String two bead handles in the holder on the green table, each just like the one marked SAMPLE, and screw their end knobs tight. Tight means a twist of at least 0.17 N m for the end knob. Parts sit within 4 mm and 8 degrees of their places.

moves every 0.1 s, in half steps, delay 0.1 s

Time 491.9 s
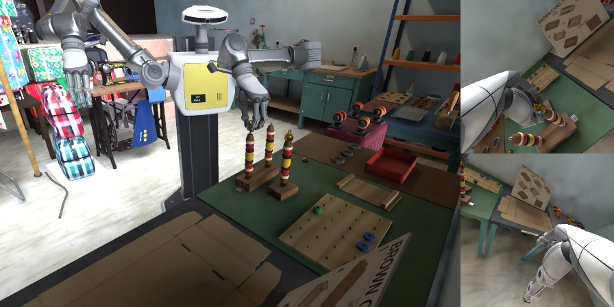C526 R390555459500600500535500406104t509490633i525612635m507613635r489613631e351482561 L518569445500600500436500577017t516466635i526434636m507433635r489453560e573528519

Lt499487496
Lt499487496
Lt499487496
Lt499487496
L503500504t499487496
L500504504t499487496
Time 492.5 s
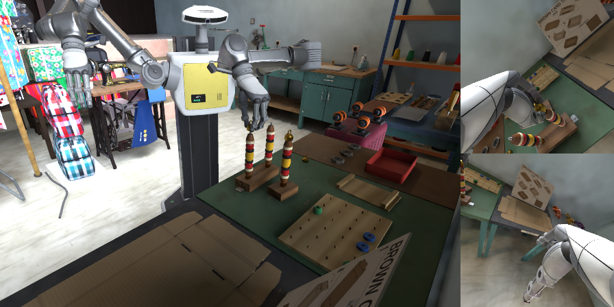C526 R390555459500600500535500406104t509490633i525612635m507613635r489613631e351482561 L518570445500600500436500577017t516466634i526434636m507433635r489453560e573528519

L500506504t499487496
L501508503t499487497
L501508503t499487497
L501506503t499487497
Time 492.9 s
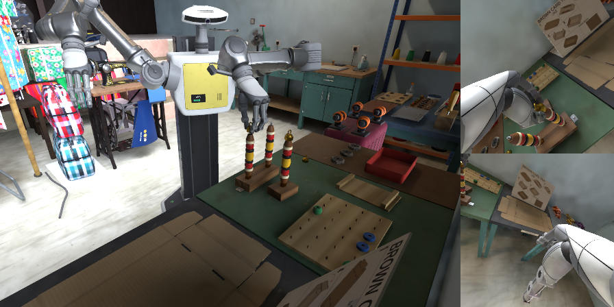C526 R390555459500600500535500406104t509490633i525612635m507613635r489613631e351482561 L518571445500600500436500577017t516467634i526434636m507433635r489453560e573529519

Lt499487496
Lt499487496
Lt499487496
Lt499487496
L503500504500502500500t499487496
L502498505500514500500t498487496
L500498504500532500500t498487496
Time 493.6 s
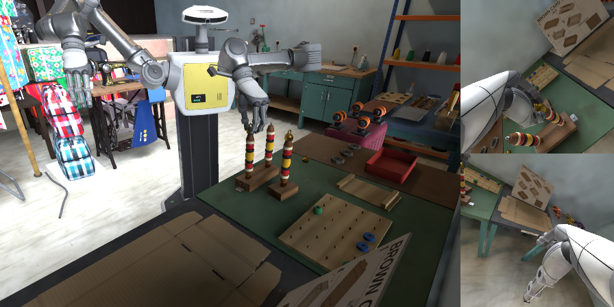C526 R390555459500600500535500406104t509490633i525612635m507613635r489613631e351482561 L518572445500600500437500577017t516466634i526434636m507433635r489453560e573529519

L501500503500564500500t498487496
L503500504499594502500t498487496e566520543
L505500504499612502500t498487497
L505498504499616502500t498487497m499504499
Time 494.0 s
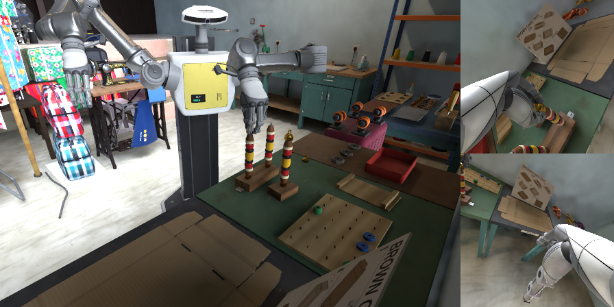C526 R390555459500600500535500406104t509490633i525612635m507613635r489613631e351483561 L518572445501600500473500596017t516466634i526434636m507433635r489453560e582532524

L504498502501616503500t498487497
L502500501501616503500t498487496
L502500501501616503500t498487496i499508497
L502500501500616504500t498487496
